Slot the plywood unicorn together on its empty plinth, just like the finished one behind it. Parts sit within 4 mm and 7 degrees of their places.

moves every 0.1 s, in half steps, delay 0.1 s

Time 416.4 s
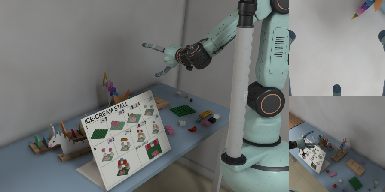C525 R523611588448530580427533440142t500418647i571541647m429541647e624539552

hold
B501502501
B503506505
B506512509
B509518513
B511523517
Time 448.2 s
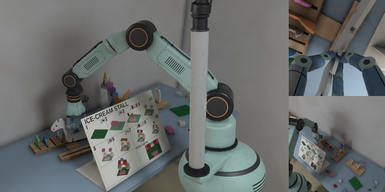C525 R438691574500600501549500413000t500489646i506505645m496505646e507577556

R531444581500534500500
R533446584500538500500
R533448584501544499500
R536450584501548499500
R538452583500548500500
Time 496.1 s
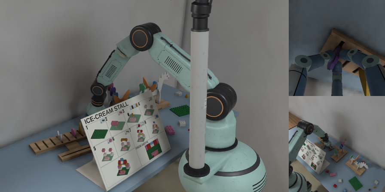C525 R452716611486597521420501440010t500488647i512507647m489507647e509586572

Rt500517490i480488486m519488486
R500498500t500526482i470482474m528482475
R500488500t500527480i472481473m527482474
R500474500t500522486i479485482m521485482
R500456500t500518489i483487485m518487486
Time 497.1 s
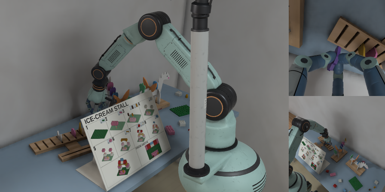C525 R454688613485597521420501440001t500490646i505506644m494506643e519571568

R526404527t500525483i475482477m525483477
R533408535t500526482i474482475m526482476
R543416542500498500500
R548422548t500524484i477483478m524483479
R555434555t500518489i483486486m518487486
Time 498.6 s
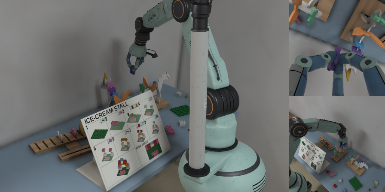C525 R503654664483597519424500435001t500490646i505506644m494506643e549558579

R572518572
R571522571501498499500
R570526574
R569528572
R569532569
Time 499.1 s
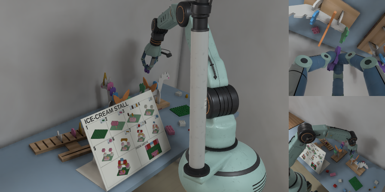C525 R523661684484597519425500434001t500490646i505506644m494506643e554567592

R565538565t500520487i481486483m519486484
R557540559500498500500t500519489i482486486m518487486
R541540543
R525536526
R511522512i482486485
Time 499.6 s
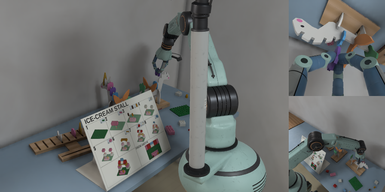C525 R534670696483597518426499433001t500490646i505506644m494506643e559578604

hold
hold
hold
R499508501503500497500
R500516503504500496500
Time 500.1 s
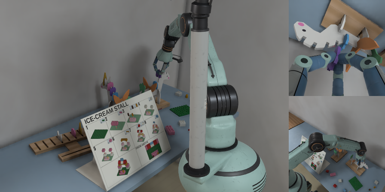C525 R535672696484597519425501433001t500490646i505506644m494506643e559578604

R500518500
R500516500500498497500
R500516500
R500516500501500499500
R500518500
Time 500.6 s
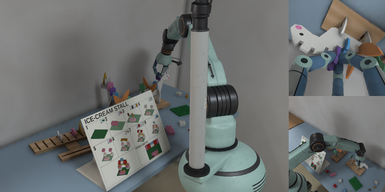C525 R535677696486597520426504433001t500490646i505506644m494506643e558580605

R500518500
R500520500
R500518500
R501516501
R501514501
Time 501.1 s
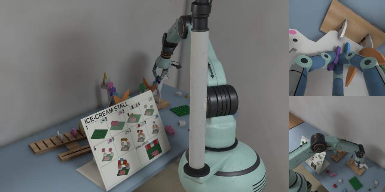C525 R535682696486597520426504433001t500490646i505506644m494506643e558582607

R500508500
hold
hold
hold
Rt500510495i491493494m509493494
R499500499t500499500i499500500m501500500
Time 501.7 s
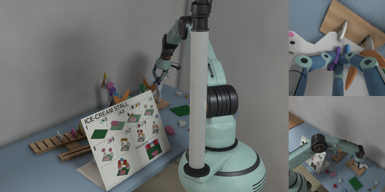C525 R535683696486597520426504433002t500490646i505506644m494506644e558582607

Rt500498500i502501500m498501500
Rt500496500i503502500m497502500
R500500500m498501499
Ri502501500
Rt500498500i503501501m498500501
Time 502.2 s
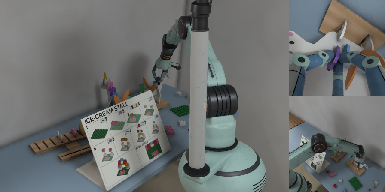C525 R534683696486597520426504433009t500485646i508508644m491508643e558582607

Rt500498500i505501501m496501502
Ri505500501m495501502
Rt500499500i504500501m496501502
Ri503500501
Rm498500501
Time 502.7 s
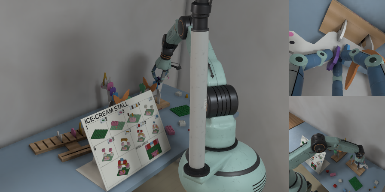C525 R534683696486597520426504433017t500483646i514509646m486509646e558582607

R501496499
R503474494
R506448486
R496430467
R481426449t500496500i504502500m496502500
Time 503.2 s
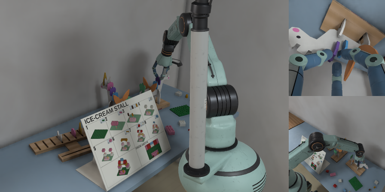C525 R535673693486597521426504433018t500483646i515509646m485509646e558575602

R461438433499500501500
R447458424499502501500
R437474419
R434484419501502501500
R430492418
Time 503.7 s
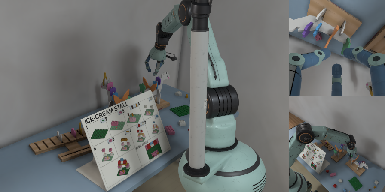C525 R520662672486597522425504434026t500479646i519511646m481511646e554560585

R430498418
R430504421500502503500
R430506423
R430510423500502503500
R427512423
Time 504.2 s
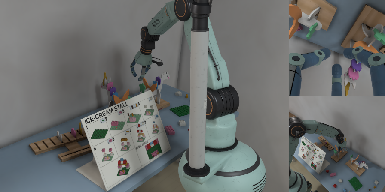C525 R499663648484596523424503436026t500479646i519511646m481511646e549554573

R427516423500502503500
R428518425500502503500
R427520426500502503500
R427524426500502503500
R424528426500502503500
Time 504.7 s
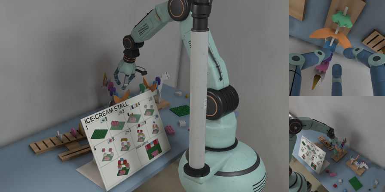C525 R481668629483596524422502437026t500479646i519511646m481511646e541554566

R425528430503502503500
R425532430
R427534432500502503500
R428538433500502503500
R428540436500502503500
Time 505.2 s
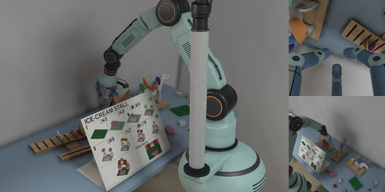C525 R459678609482595526421502439026t500479646i519511646m481511646e529559562

R425546436500502503500
R426548440
R429554446500500503500
R432562455501500504500
R436572465
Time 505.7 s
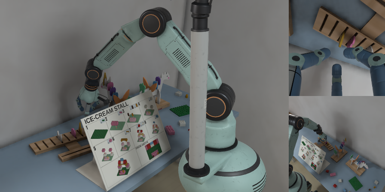C525 R441691595481594527420501440026t500479646i519511646m481511646e513571558

R445574475501502501500
R463566491
R477554502
R490530507
R498510504
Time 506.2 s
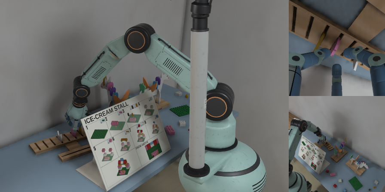C525 R432707592481594528420501440026t500479646i519511646m481511646e503585558

hold
hold
R497514503
R496528507497498500500
R493534510
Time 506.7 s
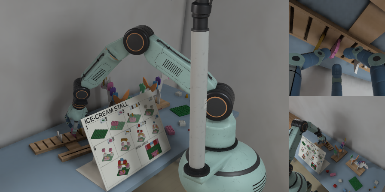C525 R431710593481594527420501440026t500479646i519511646m481511646e502587559

R493530510500500500500t500504500i497498500m504498500
R496524507
R498516504t500504500i497498500m504498500
Rt500504500i496498500m504498500
R499502501t500504500m504498500
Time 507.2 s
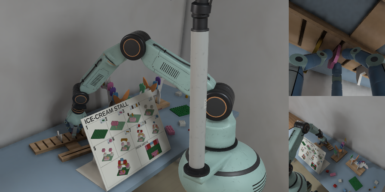C525 R430716594481594527420501440016t500485646i515508646m486508647e499592561

Rt500504500i496498500m504498500
Rt500504500i496498500m504497500
Rt500505500i496498500m504497500
Rt500499500i498499500m500499500
Rt500510494i488492492m513492491
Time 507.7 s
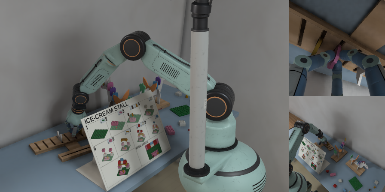C525 R430716594481594527420501440009t500487647i511507647m489507647e499592561

Rt500521487i476485482m525485480
R500498500t500529480i470481473m531481471
R500488500i475483477m528482474
R501472499t500527482i473483475
R503454500
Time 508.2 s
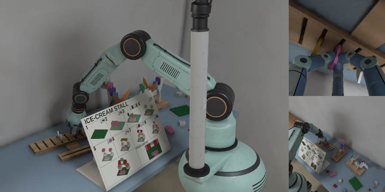C525 R430713594481594527420501440001t500490645i506505644m496505644e500590560

R506436503
R514420512
R524406522
R533406532
R542412541500498500500
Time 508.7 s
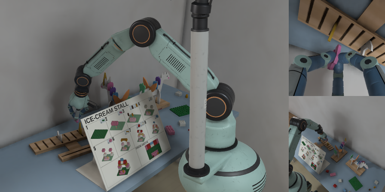C525 R436688600480594527420500440001t500490645i506505644m496506644e511575560

R551420551
R558430555
R564438561499498499500
R566446564
R571452568
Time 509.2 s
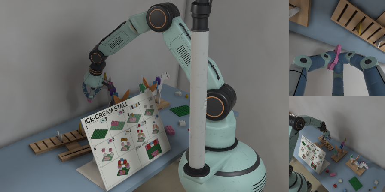C525 R453670616479594526421500438001t500490645i506505644m496506644e526562563

R572460570501498499500
R573466571
R573470571500498500500
R576474574
R575478572501498499500
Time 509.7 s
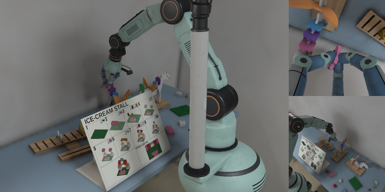C525 R471662634479594526422500437001t500490645i506505644m496506644e539556568

R576482574500498497500
R575486575
R576490574500498500500
R576490574
R578492575501498499500
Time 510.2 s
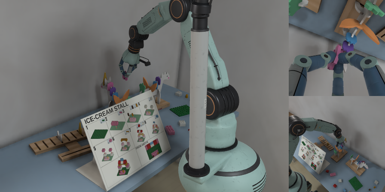C525 R492658655478594525424500435001t500490645i506505644m496506644e547556575

R578496575501498499500
R577498578
R578502575500498500500
R576504574
R578506575501498499500
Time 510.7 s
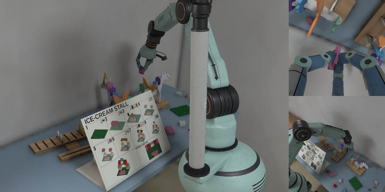C525 R516659678478594524425500434001t500490645i506505644m496506644e553561586

R576508574
R578510575
R573514574
R566520567
R548526548
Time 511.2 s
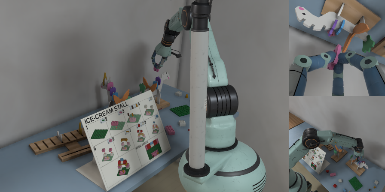C525 R534662696478594524425500433001t500490645i506505644m496506644e561572600

R532526530
R515518513
R504506504
hold
hold
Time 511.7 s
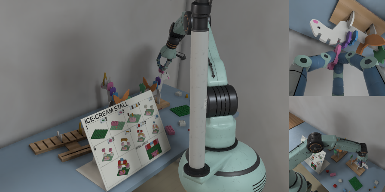C525 R538666700478594525425500433001t500490645i506505644m496506644e562576603

R500508500
R500518500
R500520500
R500514500501502501500
R500514500
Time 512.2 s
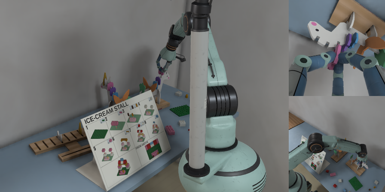C525 R538669700478594525425500434001t500490645i506505644m496506644e562577604

R501516499
R500520500
R500520500
R500518500
R500516500
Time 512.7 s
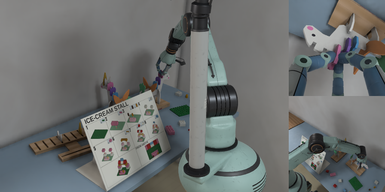C525 R538674700478594526425500434001t500490645i506506644m496506644e562578605

R500516500
R500518500
R499518499
hold
hold
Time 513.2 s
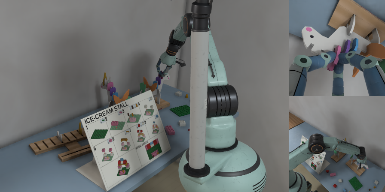C525 R538675700478594527425501434001t500490645i505506643m496506644e562578605

hold
hold
hold
hold
hold
R497510500
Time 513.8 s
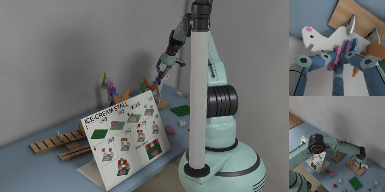C525 R538675700478594526425501434001t500490645i505506644m496506644e562578605

R497502500
R497496500
R499490501
R500490500
hold
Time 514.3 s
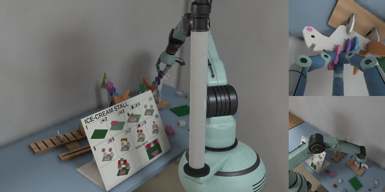C525 R538673700478594526425500434001t500490645i506506644m496506644e562578605

hold
hold
hold
hold
R500500500497498497500
R501500501496498496500
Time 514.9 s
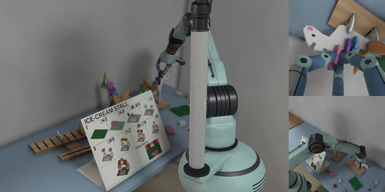C525 R538673700479595525425500434001t500490645i506506644m496506644e562578605

R501506501
R500510500
R500512500
R500512500
R500514500
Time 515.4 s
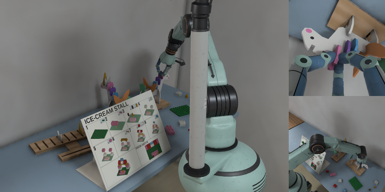C525 R538676700480595524425501433001t500490645i506506644m496506644e562580606

R500512500
R500508500
hold
hold
hold
R499500499t500514492i485490489m515489489
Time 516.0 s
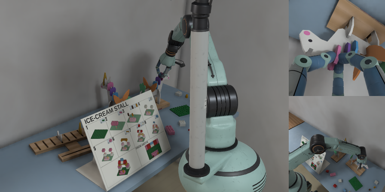C525 R538677700479595524425501433001t500490645i506506644m496506644e562580606

Rt500499500i499500500m501500500
R499500499t500498500i502501500m498501500
Rt500496500i503502500m497502500
hold
hold
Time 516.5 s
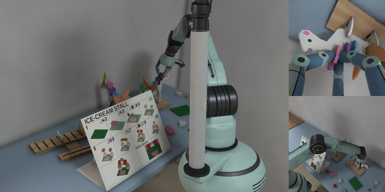C525 R538677700480595524425501433009t500485646i509508644m493508644e562580606

Ri502500500m497501500
Rt500499500i504501501m495501501
Rt500498501i504501502m494501502
Ri504501502
Rm497500502
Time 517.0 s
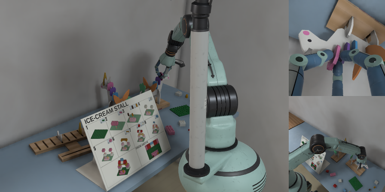C525 R538677700480595524425501433016t500483646i514509646m487509646e562580606

Ri502500501m498500501
R500496500t500499500
R504474493m499500500
R510448485
R512424475
R506412463
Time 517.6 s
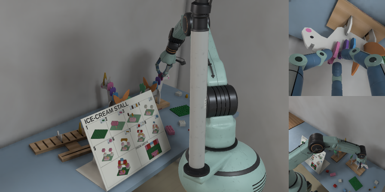C525 R540667697479595524425501433019t500482646i515509647m485509647e563573601

R493414449
R475424436t500494500i506503500m495503500
R458442427499500499500t500482500i516509500m484509500
R444462421t500481500i517510500m483510500
R434482422497502500500
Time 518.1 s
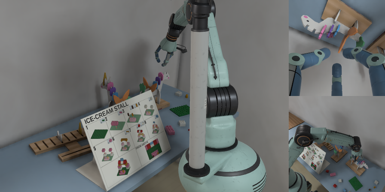C525 R531649679480595524425501434047t500467647i527515647m473516647e561557584

R430494423497502500500
R427504426m498501500
R424512426497500500500
R424520429496502498500
R425524430
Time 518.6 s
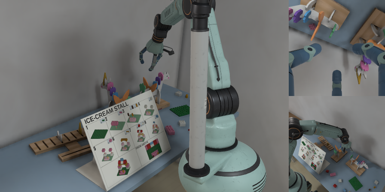C525 R513649660481595523424501435059t500462647i533519647m467519647e555552572

R425526433
R422530433500502500500
R424534435499502499500
R422536436497502500500
R421538437497502500500
